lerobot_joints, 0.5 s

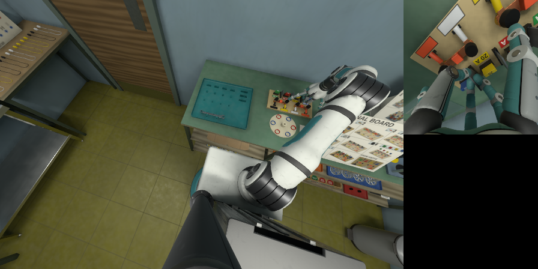R joints 27 62 61 6 50 -27, 717 -308 61, 16 2 -99, 99 -6 15, 8, tips 0 -12 146, 97 -31 141, 8 10 147, -7 10 147, -97 -31 140. Torso joints 698. Base. Camera -3 201 818, 35 10 -93, 28 -96 0
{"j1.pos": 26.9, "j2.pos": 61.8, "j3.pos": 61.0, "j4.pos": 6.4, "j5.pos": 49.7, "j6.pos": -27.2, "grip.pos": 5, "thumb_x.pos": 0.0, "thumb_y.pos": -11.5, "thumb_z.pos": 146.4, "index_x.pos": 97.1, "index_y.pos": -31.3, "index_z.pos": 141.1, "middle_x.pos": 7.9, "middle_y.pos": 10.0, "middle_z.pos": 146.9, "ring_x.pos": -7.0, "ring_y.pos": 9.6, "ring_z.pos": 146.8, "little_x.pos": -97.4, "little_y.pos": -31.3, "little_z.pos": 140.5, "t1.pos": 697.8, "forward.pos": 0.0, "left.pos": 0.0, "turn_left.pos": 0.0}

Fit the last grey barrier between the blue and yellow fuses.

{"j1.pos": 26.1, "j2.pos": 66.3, "j3.pos": 52.7, "j4.pos": 3.4, "j5.pos": 57.4, "j6.pos": -24.3, "grip.pos": 0, "thumb_x.pos": 0.0, "thumb_y.pos": -8.3, "thumb_z.pos": 144.7, "index_x.pos": 97.6, "index_y.pos": -31.8, "index_z.pos": 140.6, "middle_x.pos": 2.1, "middle_y.pos": 7.0, "middle_z.pos": 143.9, "ring_x.pos": -1.9, "ring_y.pos": 6.8, "ring_z.pos": 144.0, "little_x.pos": -97.4, "little_y.pos": -31.3, "little_z.pos": 140.4, "t1.pos": 697.8, "forward.pos": 0.0, "left.pos": 0.1, "turn_left.pos": 0.0}
